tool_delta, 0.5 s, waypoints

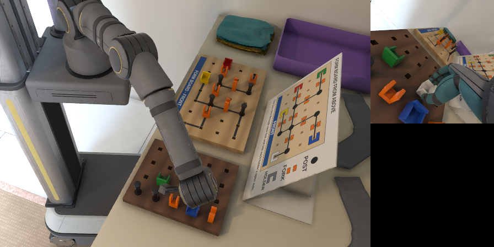R 83 766 429, 0 100 0, 33 0 94, 28, tips 12 18 104, 18 58 105, 4 58 105. Base. Camera 1573, 4 76 65, 100 -6 0

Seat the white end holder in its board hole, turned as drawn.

R500500466500500512483t502515497i499492498m500495499 B500500500
